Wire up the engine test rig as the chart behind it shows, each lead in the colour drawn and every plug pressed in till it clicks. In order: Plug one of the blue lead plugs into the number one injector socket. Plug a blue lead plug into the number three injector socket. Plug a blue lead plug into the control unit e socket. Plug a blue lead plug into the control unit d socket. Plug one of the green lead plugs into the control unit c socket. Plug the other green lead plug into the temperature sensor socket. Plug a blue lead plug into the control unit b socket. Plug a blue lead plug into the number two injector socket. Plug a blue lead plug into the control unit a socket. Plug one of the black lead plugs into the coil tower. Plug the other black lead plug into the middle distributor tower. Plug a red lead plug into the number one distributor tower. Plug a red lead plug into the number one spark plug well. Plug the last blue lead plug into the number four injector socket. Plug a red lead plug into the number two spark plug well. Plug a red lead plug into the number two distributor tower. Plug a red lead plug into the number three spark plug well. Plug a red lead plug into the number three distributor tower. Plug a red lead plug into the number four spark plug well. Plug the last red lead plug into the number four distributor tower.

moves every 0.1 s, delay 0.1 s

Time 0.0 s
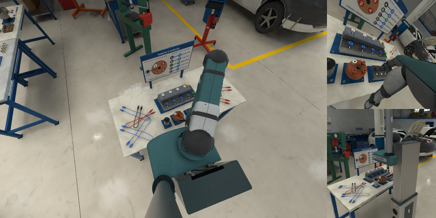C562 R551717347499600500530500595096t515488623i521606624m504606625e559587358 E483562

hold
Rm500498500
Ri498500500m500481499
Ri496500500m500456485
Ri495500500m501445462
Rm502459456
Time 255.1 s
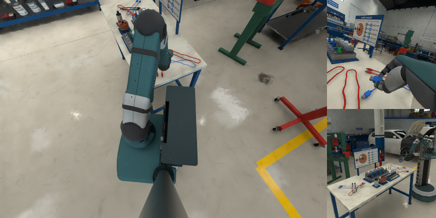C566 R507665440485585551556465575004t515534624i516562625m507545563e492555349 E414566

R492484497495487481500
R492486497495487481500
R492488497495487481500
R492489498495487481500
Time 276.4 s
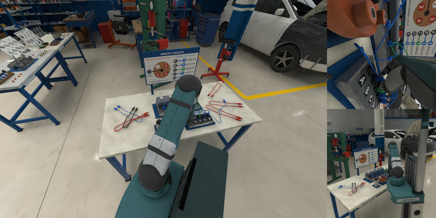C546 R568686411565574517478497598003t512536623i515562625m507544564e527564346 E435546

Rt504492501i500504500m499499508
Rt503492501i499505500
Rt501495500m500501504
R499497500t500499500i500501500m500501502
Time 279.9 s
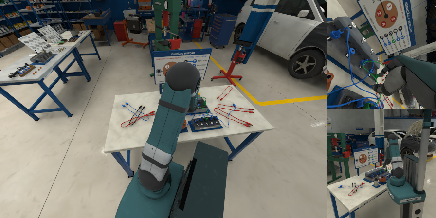C546 R562657410540590517512476596014t516526624i516568625m506543574e517543327 E435546

R500500500 B501500574
B501500579
B501500583
B501500581
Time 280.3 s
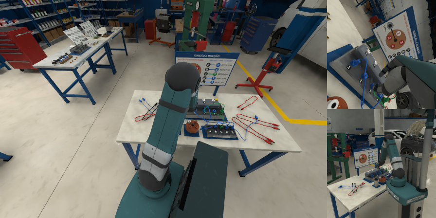C546 R562657410540590517512476596014t516526624i516568625m506543574e518543327 E435546

B501500578
B501500574
B501500567
B501500558
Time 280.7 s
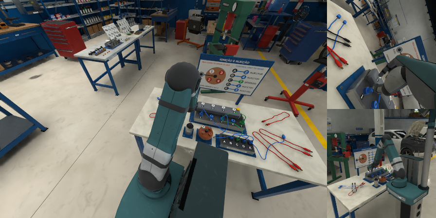C546 R562657410540590517512476596014t516526624i516568625m506543574e517543327 E435546

B501500548
B501499535
R500500500 B501499523
B502499510
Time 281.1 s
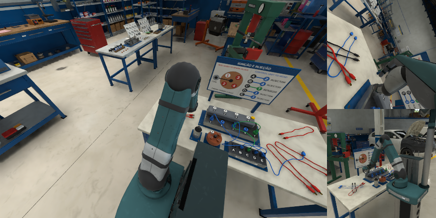C546 R562657410540590517512476596014t516526624i516568625m506543574e517543327 E435546

R501500499 B507499502
B518499500
B531500503
B543500509
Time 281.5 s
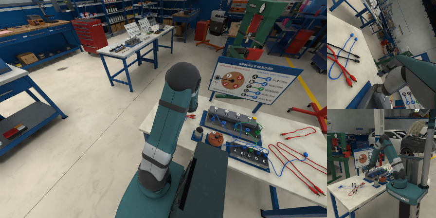C546 R562657410540590517512476596014t516526624i516568625m506543574e516543327 E435546

B553501510
B561501509
B566501509
B568502507
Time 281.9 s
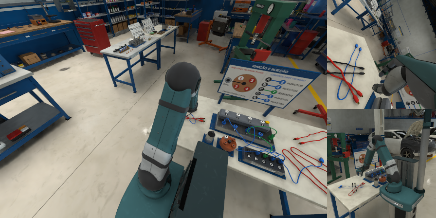C546 R562657410540590517512476596014t516526624i516568625m506543574e519543326 E435546

B567502507
B564502505
B559502503
B551502502
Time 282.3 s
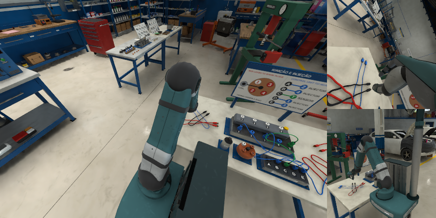C546 R563657409541590517512476596014t516526624i516568625m506543574e517543327 E435546

B540502501
B528502499
R501500500 B515502498
B505502492
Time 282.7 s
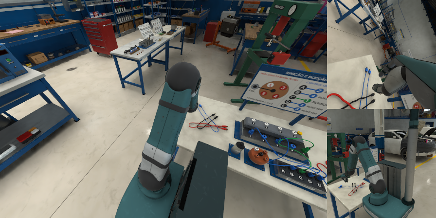C546 R563657409541590517512476596014t516526624i516568625m506543574e517543327 E435546

B500502482
B499502468
R500500500 B500502454
B500502442
